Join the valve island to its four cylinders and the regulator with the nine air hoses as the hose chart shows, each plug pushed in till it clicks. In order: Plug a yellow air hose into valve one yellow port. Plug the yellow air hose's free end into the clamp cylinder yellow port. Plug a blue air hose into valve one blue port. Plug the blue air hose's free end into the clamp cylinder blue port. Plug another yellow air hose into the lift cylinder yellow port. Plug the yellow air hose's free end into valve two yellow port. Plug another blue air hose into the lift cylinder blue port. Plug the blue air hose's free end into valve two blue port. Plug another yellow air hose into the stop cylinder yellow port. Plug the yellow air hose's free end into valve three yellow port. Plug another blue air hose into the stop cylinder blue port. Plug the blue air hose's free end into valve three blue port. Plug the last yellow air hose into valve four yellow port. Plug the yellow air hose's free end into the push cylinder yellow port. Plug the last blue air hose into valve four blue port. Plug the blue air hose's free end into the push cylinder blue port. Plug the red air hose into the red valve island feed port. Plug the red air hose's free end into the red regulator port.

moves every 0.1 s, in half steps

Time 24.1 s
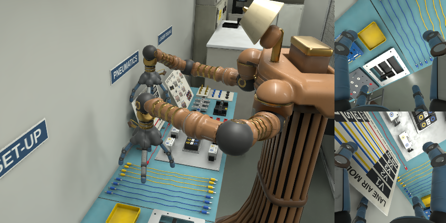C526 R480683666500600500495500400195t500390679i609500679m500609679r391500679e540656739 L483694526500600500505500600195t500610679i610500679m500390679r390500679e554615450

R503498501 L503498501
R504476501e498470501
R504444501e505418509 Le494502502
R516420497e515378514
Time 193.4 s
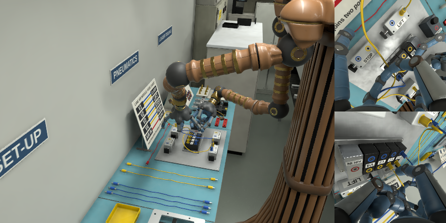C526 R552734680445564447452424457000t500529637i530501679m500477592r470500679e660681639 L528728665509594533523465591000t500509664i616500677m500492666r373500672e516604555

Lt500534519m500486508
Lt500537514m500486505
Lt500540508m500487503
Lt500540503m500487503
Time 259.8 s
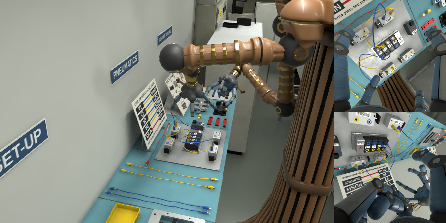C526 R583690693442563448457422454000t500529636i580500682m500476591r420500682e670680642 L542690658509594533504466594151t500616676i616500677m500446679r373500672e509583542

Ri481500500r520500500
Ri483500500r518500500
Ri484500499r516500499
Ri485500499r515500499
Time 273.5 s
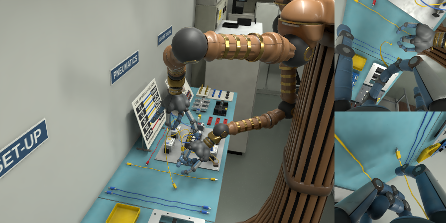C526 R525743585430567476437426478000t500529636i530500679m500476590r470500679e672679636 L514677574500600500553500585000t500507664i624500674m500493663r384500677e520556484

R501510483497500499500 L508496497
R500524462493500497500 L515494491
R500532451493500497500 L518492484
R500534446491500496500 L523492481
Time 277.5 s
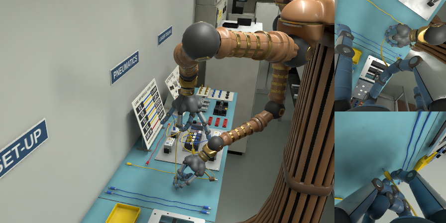C526 R519755567432567471434426485000t500529636i514501679m500476591r486500679e655681639 L526673562500600500553500585000t500507664i624500674m500493663r384500677e527550473

Ri487499494r513499495
Rr513499494
hold
hold
Ri484499491r517499490
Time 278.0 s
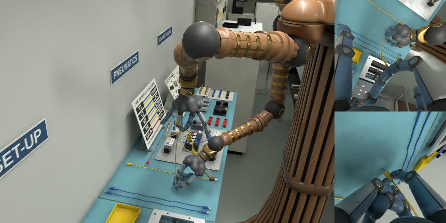C526 R519755567432567471434426485000t500529636i514500680m500476590r486500680e655681639 L526673562500600500553500585000t500507664i624500674m500493663r384500677e527550473

Ri482499489r518500489
hold
hold
Rr517499490
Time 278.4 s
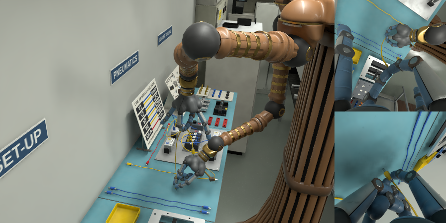C526 R519755567432567471434426485000t500529636i514500680m500476591r487500679e655681639 L526673562500600500553500585000t500507664i624500674m500493663r384500677e527550473

hold
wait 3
R503474501 L504482502
R502446503 L504462502502500499500
R502426511 L504440510508502497500
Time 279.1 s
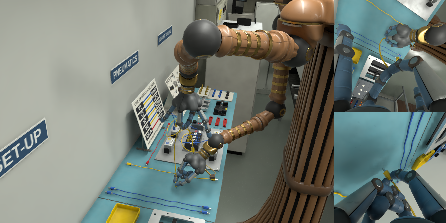C526 R519749568432567471434426484000t500529636i514500680m500476590r487499679e657681639 L526669562501600501553499585000t500507664i624500674m500493663r384500677e528547472

R503416517 L503426517515502498500
R502406522 L502412522520502497500
R501398528 L501402525523504495500
R500394531 L501398528526504493500
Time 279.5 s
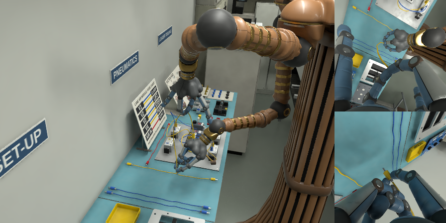C526 R520730572432567470434426484000t500529636i514500680m500476591r487499679e662681638 L526650567503599514555487583000t500507664i624500674m500493663r384500677e537538463

R498394532 L499398529529502494500
R498396532 L497400530527502495500
R499396536 L498400534527504495500
R499402548 L498406546529504494500
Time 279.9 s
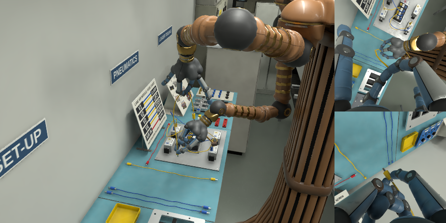C526 R519707579432567470434426484000t500529636i514500680m500476590r487499679e662681638 L525628574507594533556469577000t500507664i624500674m500493663r384500677e547537453

R499412562498498501500 L497416560526504493500i505500497
R497430582499496503500 L496434578525504494500
R497450598499494503500 L495452595523504495500
R498472607499492503500 L494472605518502496500
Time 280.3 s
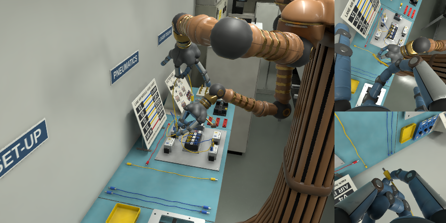C526 R519692595432566468436425483000t500529636i514500680m500476591r487499679e663681638 L524613590512586549556453568000t500507664i627500672m500493663r384500677e542543456

R499488612499492503500e506498494 L495488606515502498500
R499496612500492504500 L497496605515502498500
R499500612500492504500 L496498604513502499500
R499500609499492503500 L496500604513500499500
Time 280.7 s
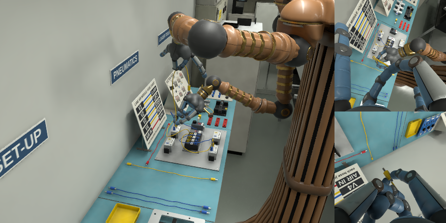C526 R518690619432564464439424479000t500529636i514500680m500476591r487499679e664680638 L523612613515581557556446562000t500507664i628500672m500493663r384500677e529547471

R500498610499492503500 L497500605513500499500
R500500610500492504500 L495500606513502499500
R499500612500492504500 L495500606513502499500e456522581
R499498612499494503500 L495500606513500499500
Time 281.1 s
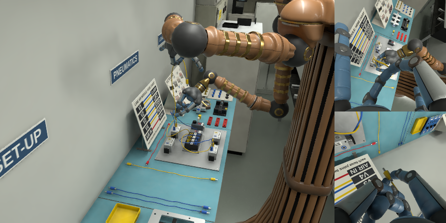C526 R518690642433562459443422475000t500529636i514500680m500476590r487499679e659681641 L521612636518575564556439556000t500507664i628500672m500493663r384500677e519551488

R500500610499494503500 L494500605512500500500
R499504609499492503500 L496504604512500500500
R499514604499492503500 L496514599509500499500
R498544581499494503500 L495544579499500503500
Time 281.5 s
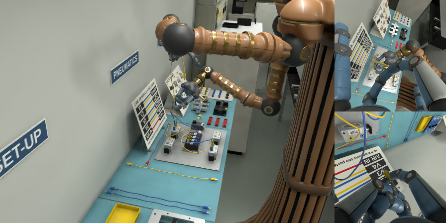C526 R517692666434560455446420473000t500529636i514500680m500476591r487499679e651681648 L520613658520570568555434551000t500507664i628500672m500493663r384500677e512556506

R498576553501496502500 L496576554487500506500
R500596523 L499594524479498508500
R500602504 L500602504475498509500
R501602494 L500600496475500509500
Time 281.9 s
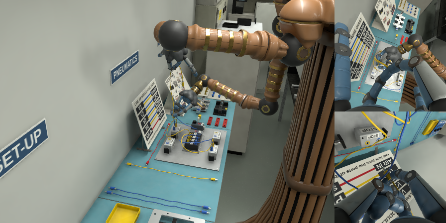C526 R517711674434559453448420472000t500529636i514500680m500476590r487499679e650681649 L519632666517580558558444560000t500507664i628500672m500493663r384500677e509557522

R500598493 L500596496475500509500
R500588496 L500586496476498508500
R500574496 L502572499481498507500
R500560496 L502558499484500505500
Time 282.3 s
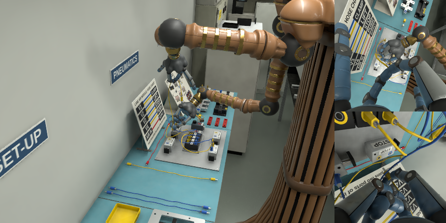C526 R516731673434559453448420472000t500529636i514500680m500476591r487499679e650681649 L518652665513589544560458568000t500507664i628500672m500493663r384500677e509558535

R500546496 L501546497486500504500
R495532492 L495530492
R489518486 L489518486495500503500
R484508482 L483508480
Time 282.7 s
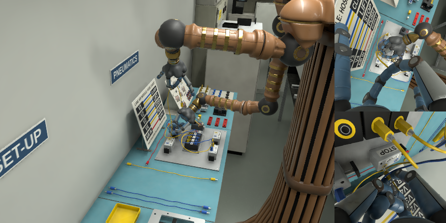C526 R514739672434559454448420472000t500529636i514500680m500476591r487499679e649681649 L517660664511592538561464571000t500507664i628500672m500493663r384500677e509560539

R482502483 L481500481
R488498489 L489498486
hold
hold
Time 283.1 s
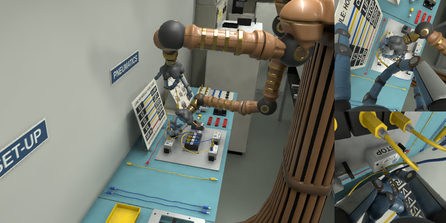C526 R511739670434560454447420471000t500529636i514500680m500476590r487499679e648681650 L514660661511592537561464571000t500507664i628500672m500493663r384500677e509560537

L503498501
hold
hold
hold
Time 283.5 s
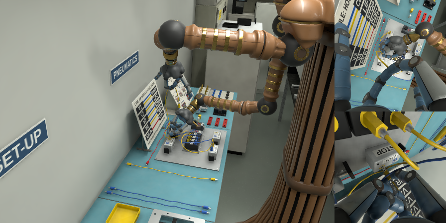C526 R512739670434560454447420471000t500529636i514500680m500476591r487499679e648681650 L514660662511592537561464571000t500507664i628500672m500493663r384500677e509560537

hold
hold
hold
hold
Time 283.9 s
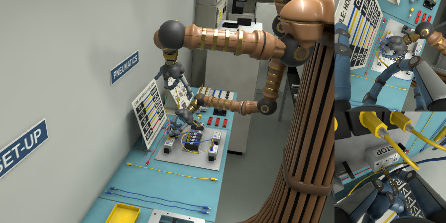C526 R512739670434560454447420471000t500529636i514500680m500476590r487499679e648681650 L514660662511592537561464571000t500507664i628500672m500493663r384500677e509560537

hold
hold
hold
hold
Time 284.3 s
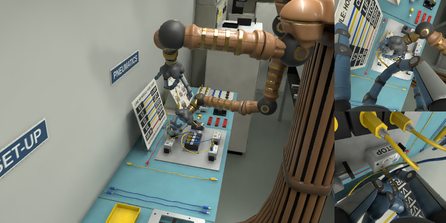C526 R512739670434560454447420471000t500529636i514500680m500476591r487499679e648681650 L514660662511592537561464571000t500507664i628500672m500493663r384500677e509560537

hold
hold
hold
hold
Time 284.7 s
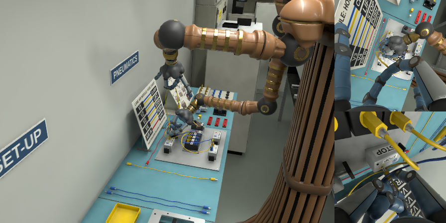C526 R512739670434560454447420471000t500529636i514500680m500476591r487499679e648681650 L514660662511592537561464571000t500507664i628500672m500493663r384500677e509560537

hold
hold
hold
hold
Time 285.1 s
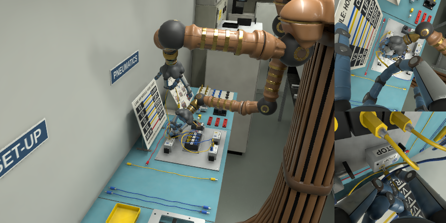C526 R512739670434560454447420471000t500529636i514500680m500476590r487499679e648681650 L514660662511592537561464571000t500507664i628500672m500493663r384500677e509560537

hold
hold
hold
hold
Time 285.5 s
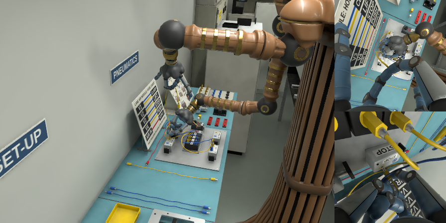C526 R512739670434560454447420471000t500529636i514500680m500476591r487499679e648681650 L514660662511592537561464571000t500507664i628500672m500493663r384500677e509560537

hold
hold
hold
hold
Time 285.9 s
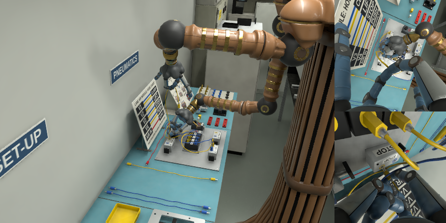C526 R512739670434560454447420471000t500529636i514500680m500476590r487499679e648681650 L514660662511592537561464571000t500507664i628500672m500493663r384500677e509560537

hold
hold
hold
hold
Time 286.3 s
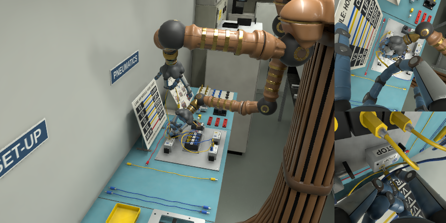C526 R512739670434560454447420471000t500529636i514500680m500476591r487499679e648681650 L514660662511592537561464571000t500507664i628500672m500493663r384500677e509560537

hold
hold
hold
hold
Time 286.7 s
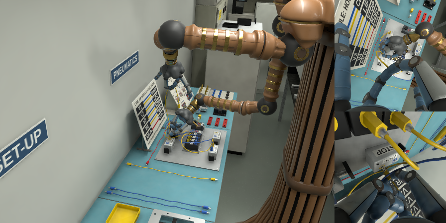C526 R512739670434560454447420471000t500529636i514500680m500476591r487499679e648681650 L514660662511592537561464571000t500507664i628500672m500493663r384500677e509560537

hold
hold
hold
hold
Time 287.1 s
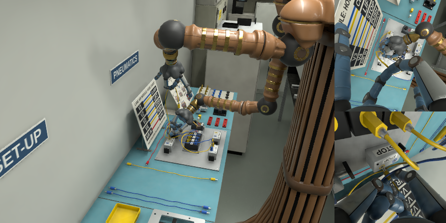C526 R512739670434560454447420471000t500529636i514500680m500476590r487499679e648681650 L514660662511592537561464571000t500507664i628500672m500493663r384500677e509560537

R502498496
R498500489503500505500
R493502481506500510500
R490502480505500508500
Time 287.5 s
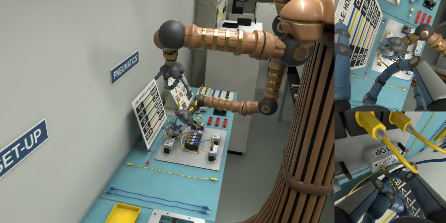C526 R510739668432558456450419470000t500529636i514500680m500476591r487499679e649681649 L514660662511592537561464571000t500507664i628500672m500493663r384500677e509560537

R488500489
R488498500
R491498508
R497500514
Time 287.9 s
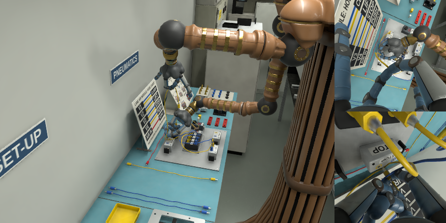C526 R508739668431558456451418469000t500529636i514500680m500476590r487499679e648681650 L514660662511592537561464571000t500507664i628500672m500493663r384500677e509560537

R505498516
R514496510
R519496500
R520496495
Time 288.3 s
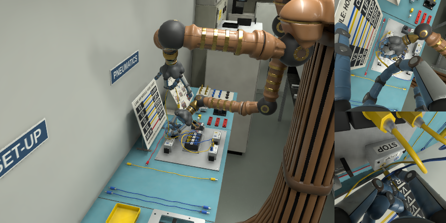C526 R510739670431558456451418469000t500529636i514500680m500476591r487499679e648681650 L514660662511592537561464571000t500507664i628500672m500493663r384500677e509560537

R516496495
R508496495
hold
hold
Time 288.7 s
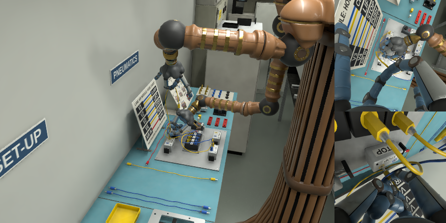C526 R512739669431558456451418469000t500529636i514500680m500476591r487499679e650681648 L514660662511592537561464571000t500507664i628500672m500493663r384500677e509560537

hold
hold
hold
hold
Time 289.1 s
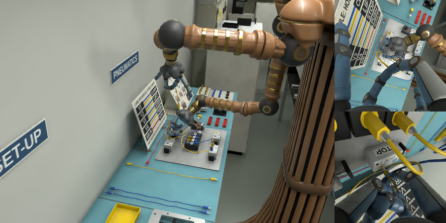C526 R512739669431558456451418469000t500529636i514500680m500476590r487499679e650681648 L514660662511592537561464571000t500507664i628500672m500493663r384500677e509560537

hold
hold
hold
R495502492502500499500
R487504487502498499500
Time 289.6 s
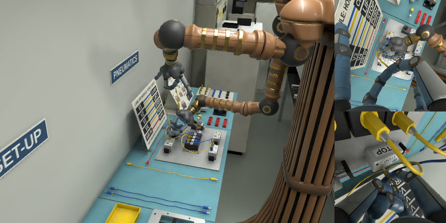C526 R511739669431558456451419469000t500529636i514500680m500476591r487499679e650681649 L514660662511592537561464571000t500507664i628500672m500493663r384500677e509560537

R479502482503490501500
R475498483503482501500
R475498483500478500500
R476498484500478500500
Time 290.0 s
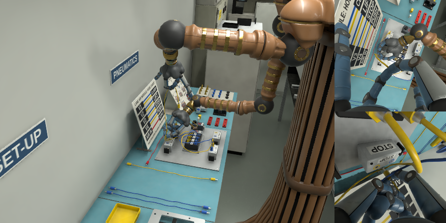C526 R506740665437559449455419463000t500529636i514500680m500476590r487499679e642681653 L514660662510592537561464571000t500507664i628500672m500493663r384500677e509560537

R480498487500482500500
R486496490500488500500
R502496496500498500500
R517496504500506500500
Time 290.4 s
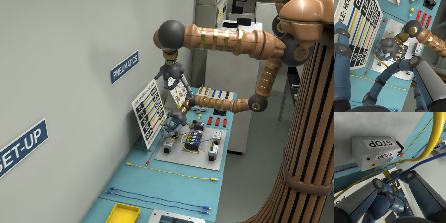C526 R503740663441559444458419459000t500529636i514500680m500476591r487499679e637680656 L514660662511592537561464571000t500507664i628500672m500493663r384500677e509560537

R526498512500514500500
R527496516500518500500
R528498518500518500500
R525496517500516500500
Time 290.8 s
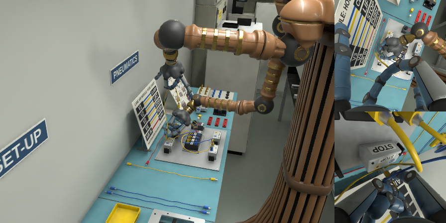C526 R508739667436559451454419464000t500529636i514500680m500476591r487499679e645681652 L514660662510592537561464571000t500507664i628500672m500493663r384500677e509560537

R522498512500514500500
R517498508500512500500
R509498504
hold
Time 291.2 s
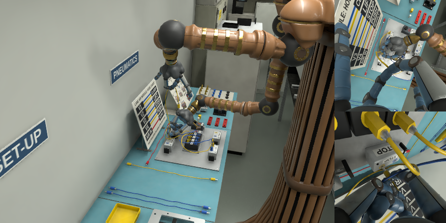C526 R512739669432559457451419468000t500529636i514500680m500476590r487499679e650681649 L514660662511592537561464571000t500507664i628500672m500493663r384500677e509560537

hold
R502498499
hold
hold
